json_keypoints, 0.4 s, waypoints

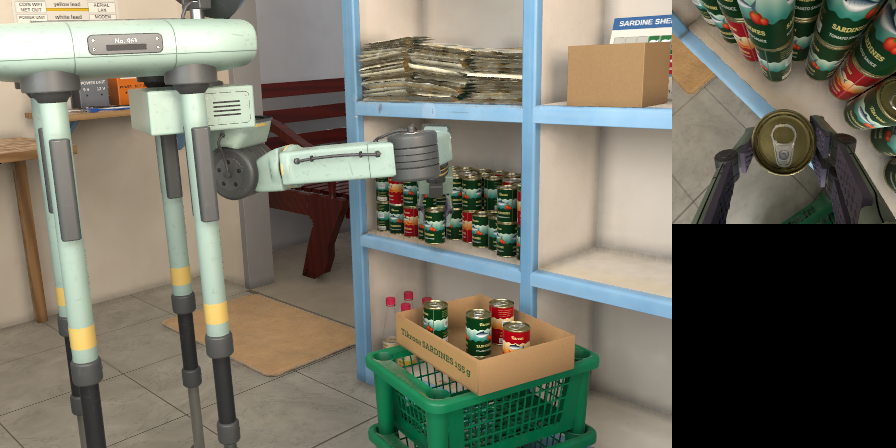R 771 127 563, 23 41 -88, 86 -50 -1, 52. Base. Camera -229 -1435 984, 41 88 -23, 90 -43 -5
{"arm": {"points": [743.1, 78.2, 668.7, 739.8, 145.6, 563.1, 802.3, 109.1, 562.7]}, "base": [0.0, 0.0, 0.000]}

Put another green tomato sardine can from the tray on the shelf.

{"arm": {"points": [748.2, 82.4, 668.9, 747.3, 147.2, 563.1, 803.1, 117.1, 563.1]}, "base": [0.0, 0.6, 0.000]}
